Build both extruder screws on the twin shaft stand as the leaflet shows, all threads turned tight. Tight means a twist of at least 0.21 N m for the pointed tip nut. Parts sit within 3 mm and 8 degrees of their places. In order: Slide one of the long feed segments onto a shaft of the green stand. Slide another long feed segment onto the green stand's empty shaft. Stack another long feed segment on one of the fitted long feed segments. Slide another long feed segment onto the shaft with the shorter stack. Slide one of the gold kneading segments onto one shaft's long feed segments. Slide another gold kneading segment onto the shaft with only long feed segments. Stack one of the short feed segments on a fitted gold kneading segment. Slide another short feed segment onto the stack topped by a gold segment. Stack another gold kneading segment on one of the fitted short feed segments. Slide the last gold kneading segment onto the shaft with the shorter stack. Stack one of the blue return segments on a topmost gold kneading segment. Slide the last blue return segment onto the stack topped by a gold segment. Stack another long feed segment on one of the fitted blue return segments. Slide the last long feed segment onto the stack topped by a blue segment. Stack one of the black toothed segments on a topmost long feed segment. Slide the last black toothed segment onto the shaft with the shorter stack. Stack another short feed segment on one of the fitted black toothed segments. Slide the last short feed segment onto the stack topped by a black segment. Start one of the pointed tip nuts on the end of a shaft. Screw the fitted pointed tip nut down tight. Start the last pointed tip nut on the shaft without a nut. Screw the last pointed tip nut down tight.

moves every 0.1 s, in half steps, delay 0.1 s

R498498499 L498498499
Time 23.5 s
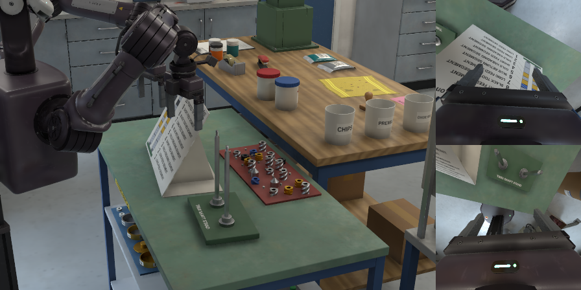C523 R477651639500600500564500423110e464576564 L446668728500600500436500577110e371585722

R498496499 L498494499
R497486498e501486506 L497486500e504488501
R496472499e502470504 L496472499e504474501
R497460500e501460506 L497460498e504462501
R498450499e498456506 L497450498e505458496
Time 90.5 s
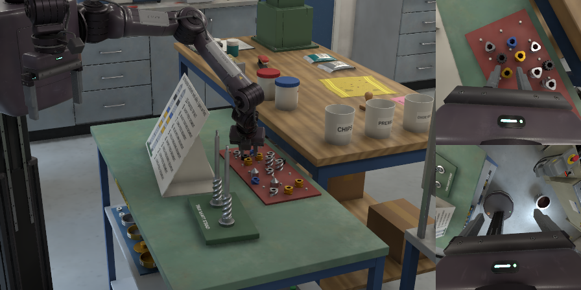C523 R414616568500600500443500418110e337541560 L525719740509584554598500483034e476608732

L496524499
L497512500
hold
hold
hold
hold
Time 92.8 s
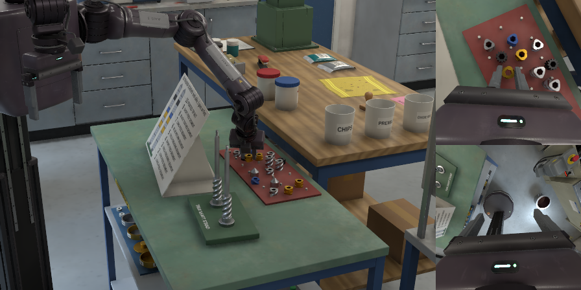C523 R414616568500600500443500418110e337541560 L525720740510584553598500483026e476609732

L508424489500508500500
L517434480502516501500
L522440469503524500500
L527440455501532498500
L526436445500536500500
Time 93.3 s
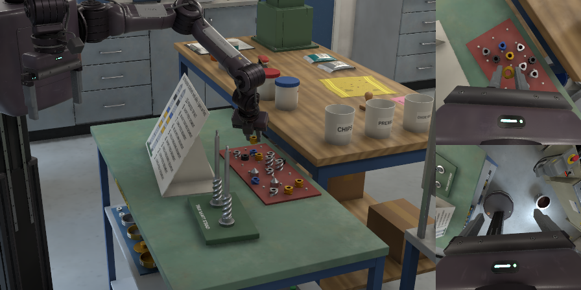C523 R414616568500600500443500418110e337541560 L529702734518584552595500468026e473601739

L523436440500536500500
L519438435500536500500
L511440432500536500500
L508442427500536500500
L501446425501536498500
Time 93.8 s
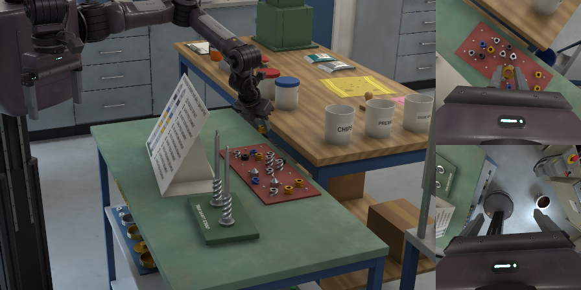C523 R414616568500600500443500418110e337541560 L535685717534584542578500437026e472596741

L495450423500536500500
L490452424500534500500
L484454422500534500500e508484486
L477456422500536500500e508482486
L472460422500536500500e505476486
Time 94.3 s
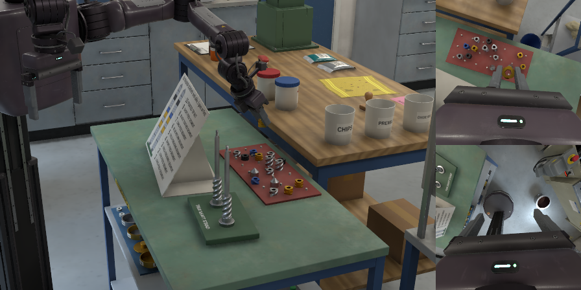C523 R414616568500600500443500418110e338541560 L533672695546584529552500415026e472592739

L467464423500536500500e505476486
L459466427500536500500e504480488
L452470429500536500500e504482488
L447476433500536500500e503480490
L443478435500536500500e502474487
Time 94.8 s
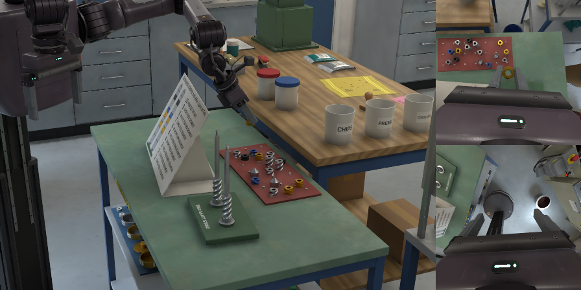C523 R414616568500600500443500418110e338541560 L523663675554584511520500402026e473587737

L438482442500534500500
L440488453499530502500
L450492467499524502500
L462494478500518500500
L476496488500510500500
